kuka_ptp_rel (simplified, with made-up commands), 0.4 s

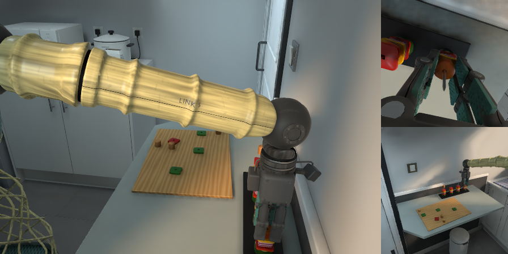R joints 112 46 39 52 -55 -74 16, 893 -653 83, 0 1 -100, -37 -93 -1, 27. Torso joints 685. Camera 637 -1072 525, 20 88 -43, 98 -22 1

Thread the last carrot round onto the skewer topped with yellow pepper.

PTP_REL {A1 0.15, A2 0.09, A3 -0.05, A4 0.18, A5 -0.03, A6 -0.02, A7 0.05}
GRIP(39.4)
